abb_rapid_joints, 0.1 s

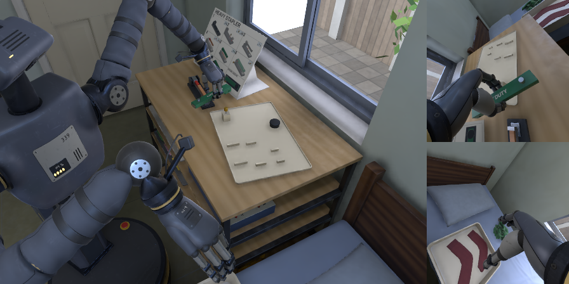R joints 98 18 -68 84 61 -98 59, 610 -37 310, 0 0 -100, 100 0 0, 96, tips 15 -12 123, 21 106 124, 4 106 125, -13 107 122, -28 104 102. L joints 11 134 -88 97 32 51 54, 181 635 108, 0 0 -100, -96 26 0, 27, tips 15 -24 124, 24 -66 126, 6 -66 125, -10 -43 56, -22 -41 51. Torso joints 603. Base. Camera 806 -273 880, -41 60 -69, 84 54 -3
T_ROB_R: MoveAbsJ [97.9,17.8,-68.4,84.1,61.1,-97.8,59.0], vmax, fine, tool0;
T_ROB_R: g_MoveTo 96.0;
T_ROB_R: Set_thumb [14.9,-12.0,123.1];
T_ROB_R: Set_index [21.1,105.6,124.2];
T_ROB_R: Set_middle [3.9,106.3,125.3];
T_ROB_R: Set_ring [-12.5,106.7,121.6];
T_ROB_R: Set_little [-28.1,104.3,102.2];
T_ROB_L: MoveAbsJ [10.6,134.0,-88.2,97.4,31.7,50.8,53.6], vmax, fine, tool0;
T_ROB_L: g_MoveTo 26.9;
T_ROB_L: Set_thumb [15.2,-24.4,124.2];
T_ROB_L: Set_index [24.0,-66.2,125.5];
T_ROB_L: Set_middle [6.4,-66.5,125.1];
T_ROB_L: Set_ring [-10.0,-43.1,55.8];
T_ROB_L: Set_little [-21.6,-41.5,50.7];
Set_torso [602.9];
Set_base [0.0,0.0,0.0];

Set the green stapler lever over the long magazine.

T_ROB_R: MoveAbsJ [97.9,17.8,-68.4,84.2,61.1,-97.8,59.1], vmax, fine, tool0;
T_ROB_L: MoveAbsJ [13.2,135.8,-94.3,98.9,38.7,45.2,57.3], vmax, fine, tool0;
T_ROB_L: g_MoveTo 12.3;
T_ROB_L: Set_thumb [16.9,-41.9,119.6];
T_ROB_L: Set_index [22.6,-56.8,122.4];
T_ROB_L: Set_middle [6.0,-58.3,122.2];
T_ROB_L: Set_ring [-10.1,-43.4,55.6];
T_ROB_L: Set_little [-20.9,-40.7,51.2];
Set_base [0.1,0.0,0.0];
